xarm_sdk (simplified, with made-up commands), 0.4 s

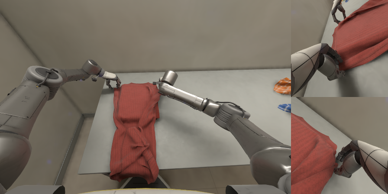R 737 -122 840, 0 0 -100, 100 1 0, 29, tips 15 28 134, 24 73 136, 6 74 135, -11 75 131. L 770 248 836, 0 0 -100, -32 95 0, 30, tips 15 -28 134, 25 -73 136, 6 -74 135, -11 -74 132. Base. Head 0 49. Camera 136 1 1445, 66 0 -75, 0 -100 0
right.set_servo_cartesian([736.8, -122.5, 840.1, -179.9, 0.1, 90.4])
right.set_gripper_position(242)
right.move_thumb(14.8, 27.8, 134.1)
right.move_index(24.5, 73.3, 135.5)
right.move_middle(6.5, 73.7, 134.9)
right.move_ring(-11.3, 74.7, 131.0)
left.set_servo_cartesian([770.0, 248.2, 836.3, 179.9, 0.0, -161.5])
left.set_gripper_position(243)
left.move_thumb(14.8, -27.8, 134.4)
left.move_index(24.7, -73.4, 135.9)
left.move_middle(6.4, -73.9, 135.5)
left.move_ring(-11.3, -74.3, 131.6)
base.move(0.0, 0.0, 0.0)
head.move(-0.1, 48.6)

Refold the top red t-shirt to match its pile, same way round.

right.set_servo_cartesian([734.2, -122.7, 830.2, -180.0, 0.1, 90.4])
right.move_thumb(14.9, 28.3, 134.1)
right.move_index(24.5, 73.0, 135.6)
right.move_middle(6.5, 73.2, 135.4)
right.move_ring(-11.3, 74.0, 130.9)
left.set_servo_cartesian([772.3, 246.4, 826.1, 179.9, 0.0, -161.5])
left.set_gripper_position(244)
left.move_thumb(14.3, -27.6, 134.4)
left.move_index(24.8, -73.2, 135.5)
left.move_middle(6.4, -73.7, 135.3)
left.move_ring(-11.4, -74.2, 131.6)
base.move(0.2, 0.0, 0.0)
head.move(0.0, 48.6)
